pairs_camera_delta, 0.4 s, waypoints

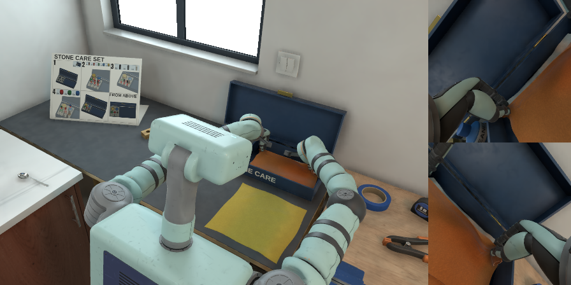R 360 89 1271, 6 73 68, 52 -61 60, 0, tips 13 33 105, 18 42 106, 4 40 105. L 196 19 1360, 6 73 68, -52 60 -60, 0, tips 14 -30 105, 18 -41 105, 4 -38 104. Base. Camera 849, 3 -82 -57

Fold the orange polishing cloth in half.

R: position x=-8 y=-13 z=-27 rotation rx=-0.7 ry=-0.8 rz=+0.6 grip=+1 thumb thumb_x=+5 thumb_y=+39 thumb_z=-25 index index_x=-3 index_y=-26 index_z=-15 middle middle_x=+1 middle_y=-14 middle_z=-8 | L: position x=-2 y=-20 z=-22 rotation rx=-1.3 ry=-0.4 rz=+0.5 thumb thumb_x=+5 thumb_y=-39 thumb_z=-23 index index_x=-4 index_y=+27 index_z=-17 middle middle_x=+0 middle_y=+11 middle_z=-7 | base forward=+0 left=+0 turn_left=+0.0
